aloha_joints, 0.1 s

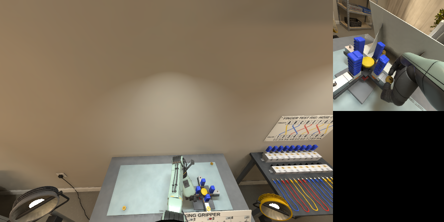R joints 5 15 68 -24 -114 155, 461 -140 110, 6 -16 -98, -94 -34 0, 14, tips 23 33 129, 24 78 130, 8 54 89, -13 49 80. Torso joints 835. Base. Camera 117 6 1071, 80 5 -60, 7 -100 0
[0.089, 0.269, 1.190, -0.427, -1.982, 2.699, 0.12, 0.023, 0.033, 0.129, 0.024, 0.078, 0.130, 0.008, 0.054, 0.089, -0.013, 0.049, 0.080, 0.835, 0.000, 0.000, 0.000]

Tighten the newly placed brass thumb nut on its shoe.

[0.089, 0.268, 1.191, -0.426, -1.982, 2.698, 0.12, 0.023, 0.033, 0.129, 0.024, 0.079, 0.130, 0.008, 0.054, 0.089, -0.013, 0.049, 0.079, 0.835, 0.000, 0.000, 0.000]
